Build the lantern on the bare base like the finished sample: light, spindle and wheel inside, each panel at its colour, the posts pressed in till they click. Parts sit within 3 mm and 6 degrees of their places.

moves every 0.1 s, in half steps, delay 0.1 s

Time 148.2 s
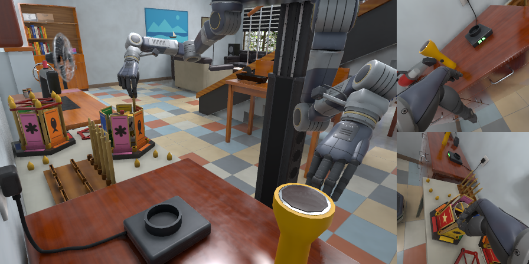C521 R430556502501600496500496400000t514544624i523550625m506550625r490541560l479541554e488516573 L567570359500600500577500564096t515512623i521394624m504394625r487393622l472396602e591559438

R502500507
hold
R503498503
R503496503
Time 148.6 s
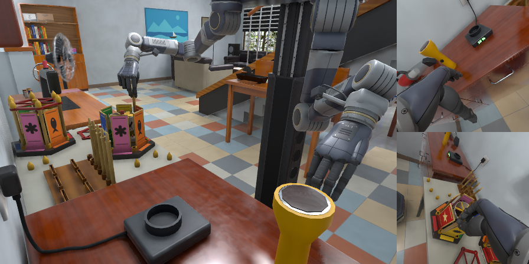C521 R430556503501600496500496400000t515545624i523551625m506550625r490541560l479541554e489516574 L566570359500600500577500564096t515512623i521394624m504394625r487393622l472396602e591559438

Rt501502499
R503494500
hold
hold
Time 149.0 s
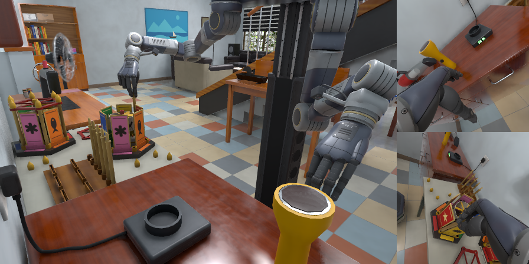C521 R430556503501600496500496400000t515544624i524552625m506551625r490541560l479540554e489516574 L566570359500600500577500564096t515512623i521394624m504394625r487393622l472396602e591559438

Rl500500501
hold
hold
R502498501t500503499
R500498503t500504499m500498499
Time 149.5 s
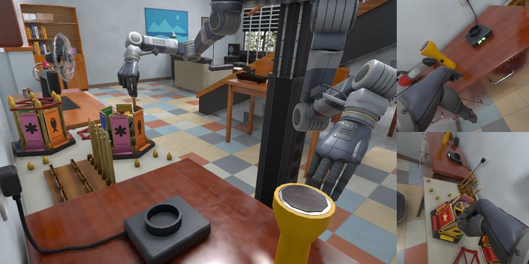C521 R430556503501600496500496400000t515544624i524552625m506551625r490541560l479541555e489516574 L566570360500600500577500564096t515512623i521394624m504394625r487393622l472396602e591559438

R500498503t500503499
R500500503
hold
hold
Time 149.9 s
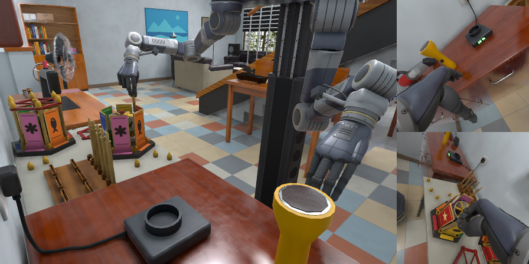C521 R429556503501600496500496400000t515544624i524552625m506551625r490541560l479541555e489516574 L566570360500600500577500564096t515512623i521394624m504394625r487393622l472396602e591559438

hold
hold
Ri500498499m500499499
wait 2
Rt500502499
hold
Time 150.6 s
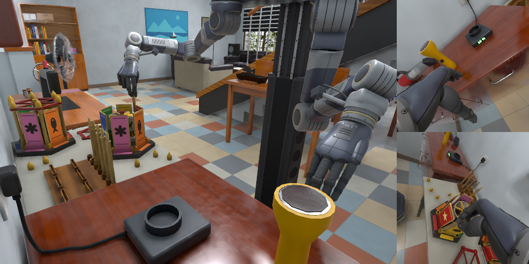C521 R429556503501600496500496400000t515544623i524552625m506551625r490541560l479541555e489516574 L566570359500600500577500564096t515512623i521394624m504394625r487393622l472396602e591559438

Rm500499500
R503500500
R503504500
R503506500
R503506500
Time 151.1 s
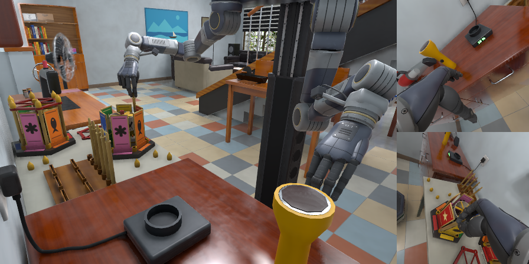C521 R430557503501600496500496400000t515544623i524552625m506552625r490541560l479541555e489516574 L566570359500600500577500564096t515512623i521394624m504394625r487393622l472396602e591559438

R503508500e497496500
R503508497
R504504495
R505502494
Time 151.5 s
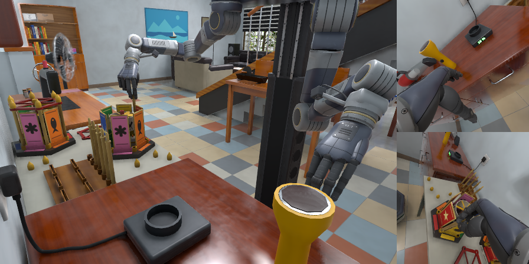C521 R429558503501600496500496400000t515544623i524552625m506552625r490541560l479541555e489516574 L566570359500600500577500564096t515512623i521394624m504394625r487393622l472396602e591559438

hold
hold
R503498500
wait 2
R503500500
R504504498
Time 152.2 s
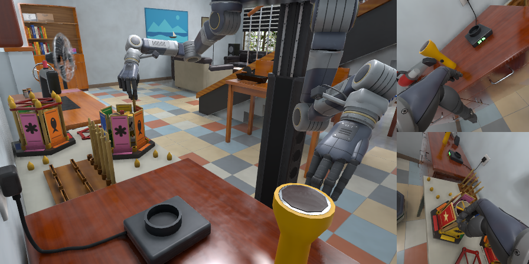C521 R430559502501600496500496400000t515544623i524552625m506551625r490541560l479541555e489516574 L566570360500600500577500564096t515512623i521394624m504394625r487393622l472396602e591559438

R504508498
R504510498
R503510500
R502514501i499499500
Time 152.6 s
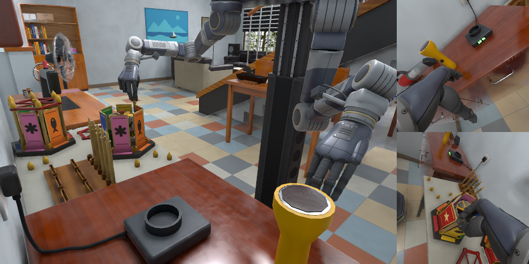C521 R430560502501600496499496400000t515544623i524551625m506551625r490541560l479541555e489517573 L566570359500600500577500564096t515512623i521394624m504394625r487393622l472396602e591559438

R500518503
R500522503
R499500502500500500500
R500500503501500498500
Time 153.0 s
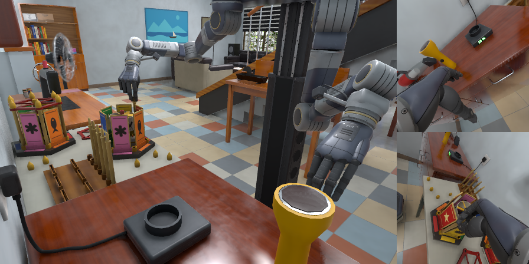C521 R430560502500600495499495400000t515543624i523550624m506550624r490541560l479541555e489518573 L567570359500600500577500564096t515512623i521394624m504394625r487393622l472396602e591559438

Rt501502499
Ri500501500
hold
Rm499501500
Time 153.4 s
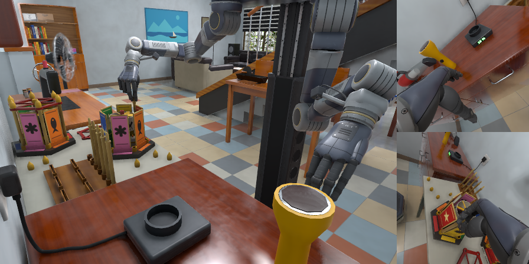C521 R430560502501600496499496400000t515544623i523551625m506550625r490541560l479541555e489518573 L566570359500600500577500564096t515512623i521394624m504394625r487393622l472396602e591559438

hold
R504500498t501500500i500501500m500502500r500500501
R504500495t500494501i501506501m500506501r500500502l500500502
R504500493t500489501i501510501m500511501r500498503
Rt500488501i502511501m501512501r500498504
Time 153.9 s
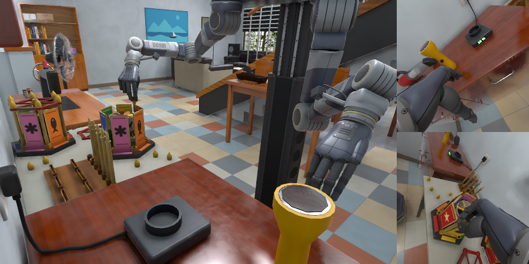C521 R430560502501600496499496400000t515539624i524553624m505554624r490541562l478540556e489518573 L566570360500600500577500564096t515512623i521394624m504394625r487393622l472396602e591559438

Ri501511501m501511501l500500502
Rt500497501i500506501m501507501
Rt500499500i499502500m501503500r500501502l500499502
R502490501i499499500m500499500
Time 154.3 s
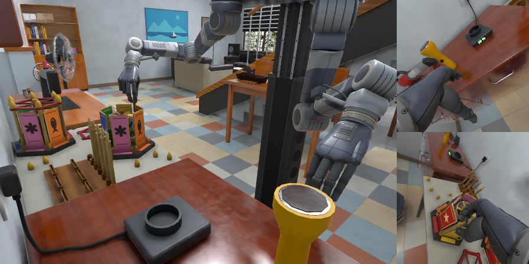C521 R430561501501600496499496400018t515531625i524564626m506565625r491539565l478540558e489518573 L566570359500600500577500564096t515512623i521394624m504394625r487393622l472396602e591559438

R502478501m500498500
R501466498m500498500
R501458496t500499500i500501500m500501500
R497452485502504501500t500498500i500502500e480472502
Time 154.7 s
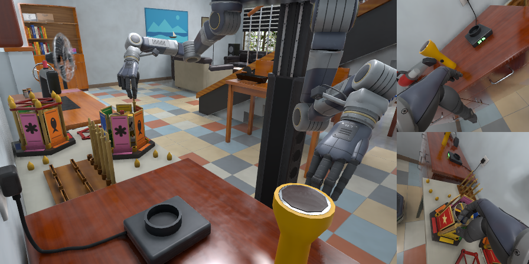C521 R430554500501600496500496400017t515531624i524563625m506563625r491540566l478539559e488516573 L566570360500600500577500564096t515512623i521394624m504394625r487393622l472396602e591559438

R495446469500508500500e473468498
R492446451500516500500
R486452436500526500500
R484464423500532500500
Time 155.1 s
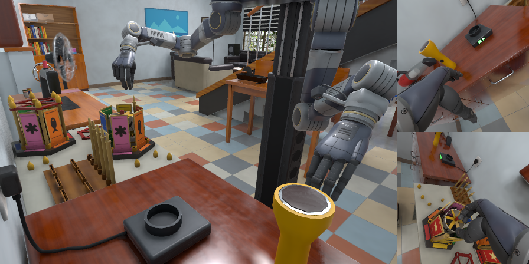C521 R427543490501600496487497401020t515529624i524564625m506564625r491540566l478539559e480509571 L566570360500600500577500564096t515512623i521394624m504394625r487393622l472396602e591559438

R481478414502534501500e452474470
R481492411502536501500e449476462
R481504408499536502500e451484456
R481516408499536502500
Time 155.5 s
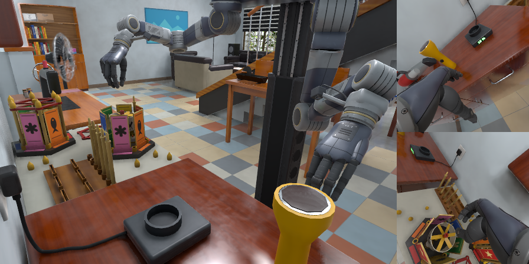C521 R423541470500600497461497408020t515529624i524564625m506564625r491540566l478539559e469504563 L566570359500600500577500564096t515512623i521394624m504394625r487393622l472396602e591559438

R481520411499536502500
R483524412500536500500
R480528412502536501500
R482528419500534503500e462500418
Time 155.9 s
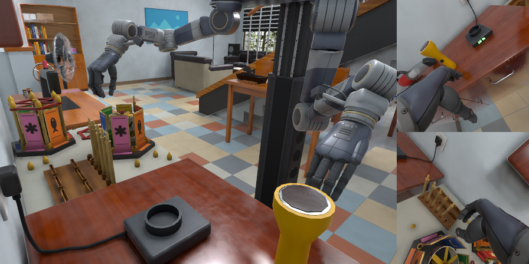C521 R418546450499600498438498422020t515529624i524564625m506564625r491540566l478539559e459504546 L566570359500600500577500564096t515512623i521394624m504394625r487393622l472396602e591559439

R485524427499530502500
R485520437500524500500
R488520446502516501500
R491516458500508503500
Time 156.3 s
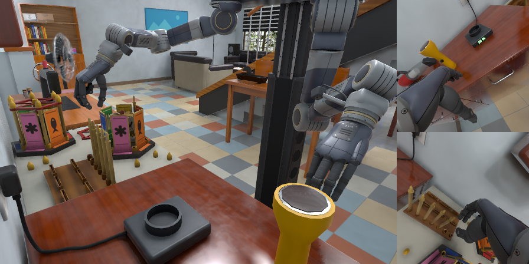C521 R414551435498600499425498434020t515529624i524564625m506564625r491540566l478539559e453504531 L566570359500600500577500564096t515512623i521394624m504394625r487393622l472396602e591559438

R495510472499504502500
R498504487
hold
R502500501
